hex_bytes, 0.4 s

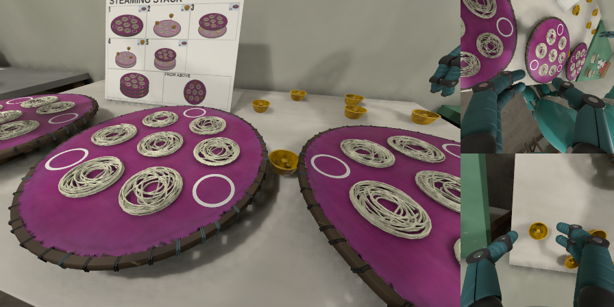R 478 98 348, 0 100 -1, -100 0 1, 62, tips 0 -41 146, 12 39 147, -12 39 147. L -370 -40 219, 64 77 1, 77 -64 0, 42, tips 0 33 145, 12 -27 146, -12 -27 146. Base. Head 0 38. Camera 973, 0 62 79, 100 0 0

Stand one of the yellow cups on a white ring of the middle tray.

7027C194B80080080080D8008008008008008008008008007C635A8F86DC80181BA418007E38018007F88018007F8801800800800800800
